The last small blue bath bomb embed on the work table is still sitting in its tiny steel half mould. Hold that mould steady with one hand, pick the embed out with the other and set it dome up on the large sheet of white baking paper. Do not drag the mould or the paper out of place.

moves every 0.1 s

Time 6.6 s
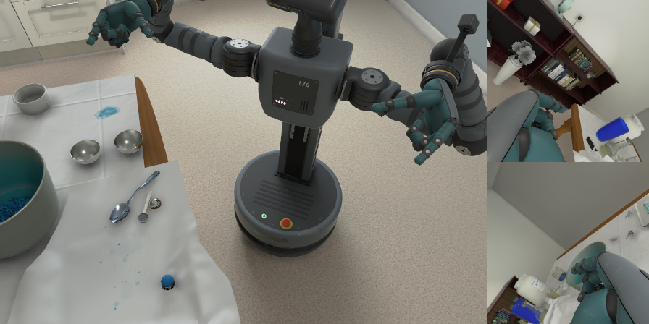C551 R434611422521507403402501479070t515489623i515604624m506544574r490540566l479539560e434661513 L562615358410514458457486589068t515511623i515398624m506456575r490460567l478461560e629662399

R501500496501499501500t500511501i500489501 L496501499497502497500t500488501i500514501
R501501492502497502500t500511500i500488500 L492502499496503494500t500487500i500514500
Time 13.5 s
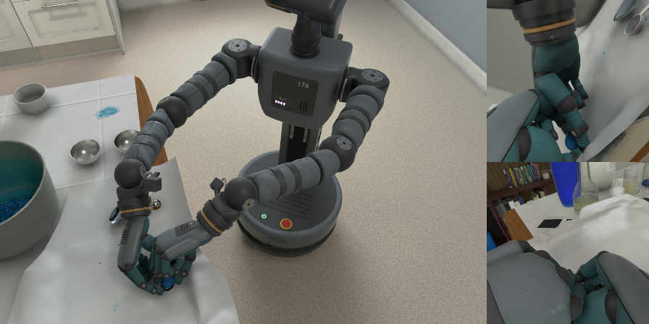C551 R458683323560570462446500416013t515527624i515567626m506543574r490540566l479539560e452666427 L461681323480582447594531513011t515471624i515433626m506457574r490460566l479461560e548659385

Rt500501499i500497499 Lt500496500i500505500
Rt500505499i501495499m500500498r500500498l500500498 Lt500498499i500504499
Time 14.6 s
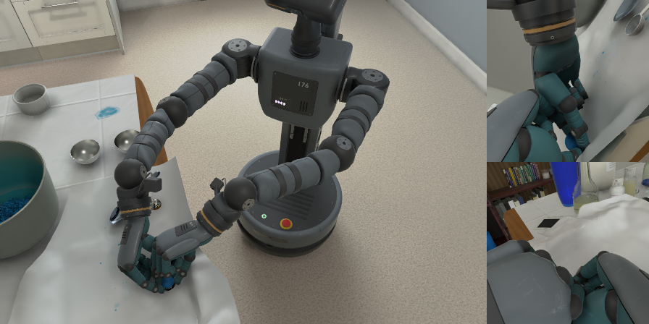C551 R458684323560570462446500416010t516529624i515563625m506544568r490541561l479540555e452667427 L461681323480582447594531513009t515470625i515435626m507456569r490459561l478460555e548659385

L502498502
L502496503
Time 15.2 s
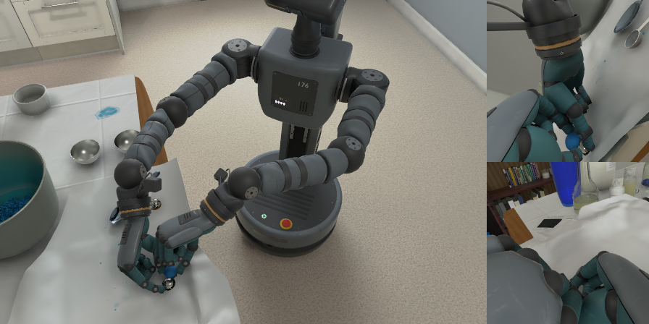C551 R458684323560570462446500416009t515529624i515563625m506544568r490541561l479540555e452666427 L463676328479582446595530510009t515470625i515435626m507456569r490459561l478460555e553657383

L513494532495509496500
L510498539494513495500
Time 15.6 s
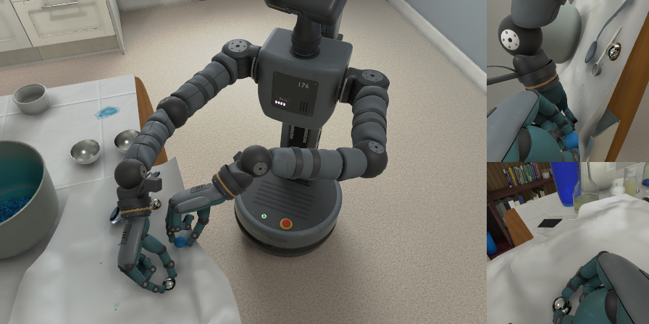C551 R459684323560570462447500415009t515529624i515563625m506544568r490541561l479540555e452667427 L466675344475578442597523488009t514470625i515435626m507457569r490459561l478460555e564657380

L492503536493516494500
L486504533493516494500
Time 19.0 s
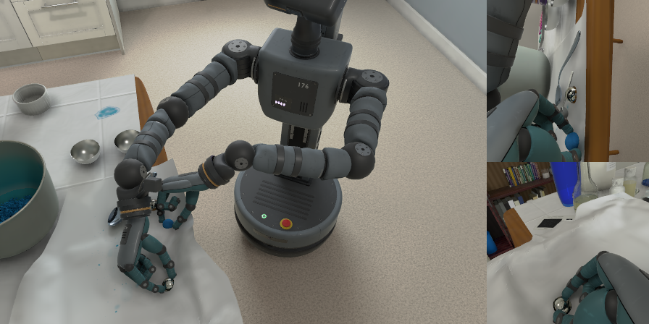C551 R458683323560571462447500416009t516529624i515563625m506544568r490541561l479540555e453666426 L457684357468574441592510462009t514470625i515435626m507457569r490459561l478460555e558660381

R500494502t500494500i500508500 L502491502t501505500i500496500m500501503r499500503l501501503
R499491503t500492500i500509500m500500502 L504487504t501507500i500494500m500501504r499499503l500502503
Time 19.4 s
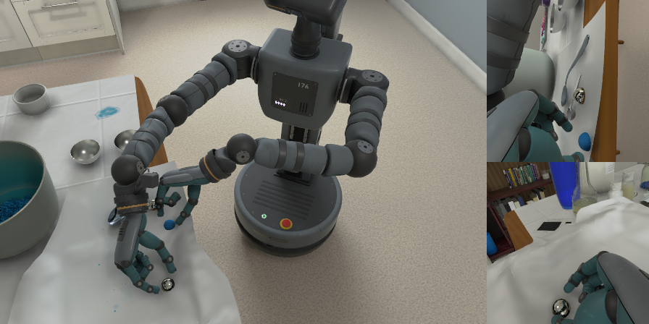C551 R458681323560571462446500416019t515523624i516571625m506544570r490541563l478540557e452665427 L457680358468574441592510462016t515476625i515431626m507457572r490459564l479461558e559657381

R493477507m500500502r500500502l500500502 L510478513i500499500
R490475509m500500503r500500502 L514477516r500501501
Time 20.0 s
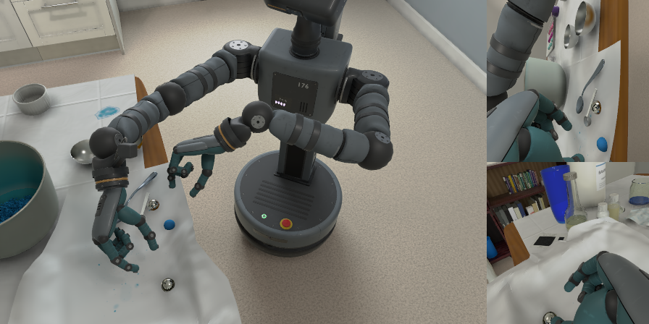C551 R450666328560571462446500416022t515521624i515572625m506543574r490540566l478539559e452655428 L465667368467574441592510462020t515478624i515429626m507456574r490460566l479461560e566650381

R494488507 L510491511
R498493505 L506495506
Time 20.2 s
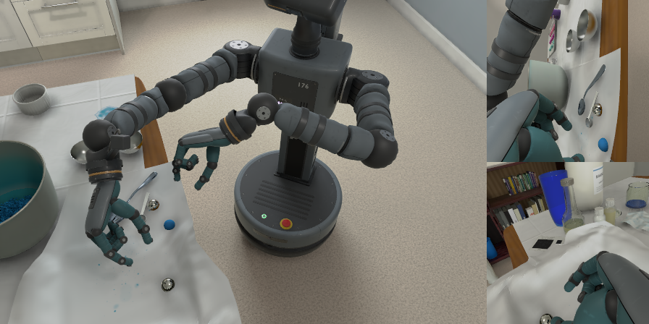C551 R448662329560571462446500416022t515521624i515572625m506543574r490540566l479539559e453653428 L468664371467574441592510462020t515478624i515429626m507456574r490460566l479461560e567649381

R499497503 L503497502
hold
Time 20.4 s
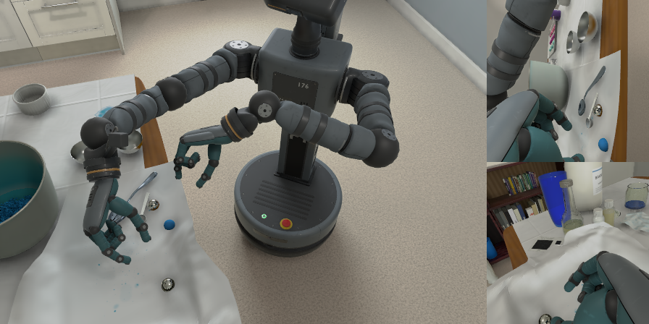C551 R447662330560571462446500416022t515521624i515572625m506543574r490540566l479539559e453652428 L469663371467574441592510462020t515478624i515429626m507456574r490460566l479461560e568649381

hold
L501500501
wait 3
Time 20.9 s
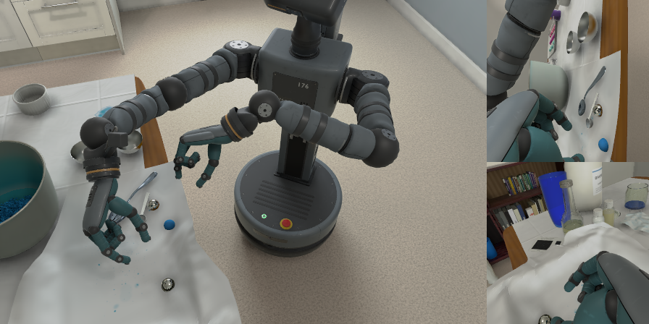C551 R447661329560571462446500416022t515521624i515572625m506543574r490540566l479539559e453652428 L469663371468574441592510462020t515478624i515429626m507456574r490460566l479461560e568649381

R503501503
hold
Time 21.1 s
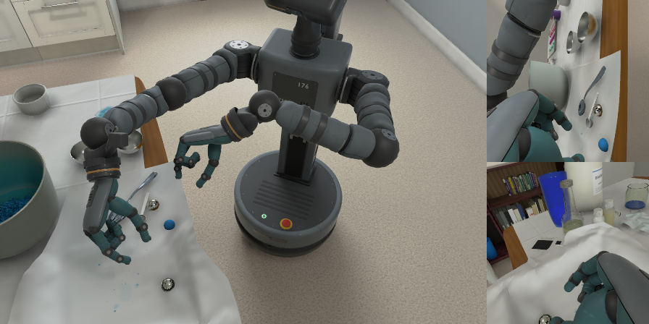C551 R447662329560571462446500416022t515521624i515572625m506543574r490540566l479539559e453652428 L469663371468574441592510462020t515478624i515429626m507456574r490460566l479461560e568649381

hold
hold
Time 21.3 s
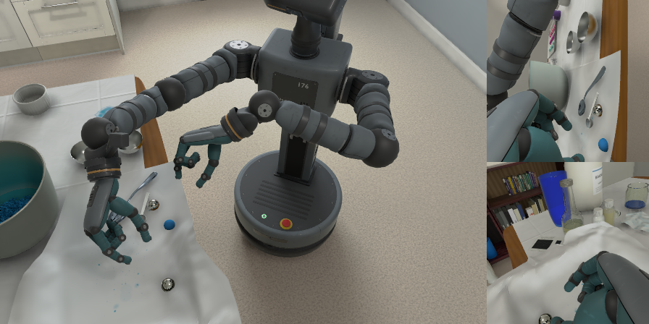C551 R447662330560571462446500416022t515521624i515572625m506543574r490540566l479539559e452653428 L469663371468574441592510462020t515478624i515429626m507456574r490460566l479461560e568649381

R502499502
hold
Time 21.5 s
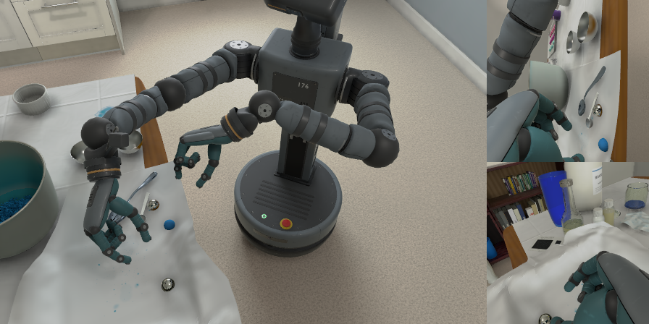C551 R447662330560571462446500416022t515521624i515572625m506543574r490540566l479539559e453653428 L469663371468574441592510462020t515478624i515429626m507456574r490460566l479461560e568649381

hold
hold
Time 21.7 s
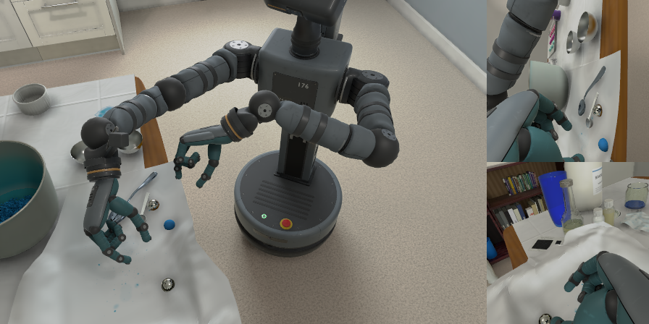C551 R447662330560571462446500416022t515521624i515572625m506543574r490540566l479539559e453653428 L469663371468574441592510462020t515478624i515429626m507456574r490460566l479461560e568649381

hold
hold
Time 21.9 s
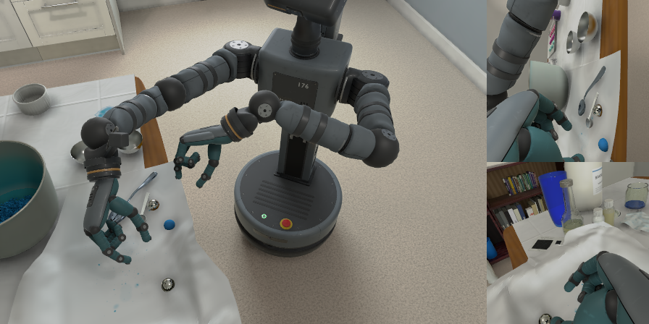C551 R447662330560571462446500416022t515521624i515572625m506543574r490540566l479539559e453653428 L469663371468574441592510462020t515478624i515429626m507456574r490460566l479461560e568649381

done
